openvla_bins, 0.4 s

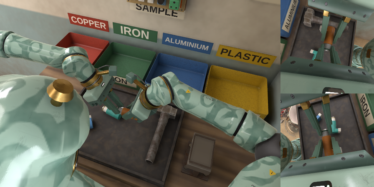R -41 64 715, -54 37 76, 35 -72 60, 28. L -77 48 717, 54 67 50, -34 72 -60, 20. Base. Camera 711, 0 -65 -76

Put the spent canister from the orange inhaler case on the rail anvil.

135 130 126 128 128 128 42 121 126 129 128 128 128 0 128 128 128
